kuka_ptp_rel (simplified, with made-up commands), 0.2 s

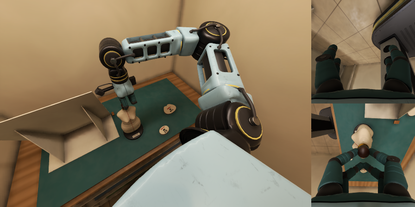R joints 115 54 -104 120 -75 88 -104, 400 -181 1121, 0 0 -100, 98 -21 0, 18, tips 19 -16 131, 19 18 131, -19 5 127, -19 -5 127. L joints -7 20 -83 23 -84 21 -61, -79 289 505, -42 -12 -90, 62 -76 -19, 112, tips 19 66 131, 19 -66 131, -19 -66 131, -19 66 131. Torso joints 783. Base. Head -46 50. Camera 105 -55 1479, 44 -46 -77, -72 -70 0

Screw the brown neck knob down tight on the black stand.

R: PTP_REL {A1 0.89, A2 -0.39, A3 -0.87, A4 1.03, A5 0.50, A6 -0.66, A7 22.99}
R: GRIP(2.8)
R: SET_index({index_x 0.0, index_y -1.1, index_z -1.0})
R: SET_middle({middle_x 0.0, middle_y -0.2, middle_z -1.1})
R: SET_ring({ring_x 0.0, ring_y 1.1, ring_z -1.0})
L: PTP_REL {A1 -0.01, A2 -0.16, A3 0.17, A4 -0.29, A5 0.17, A6 0.05, A7 -0.35}
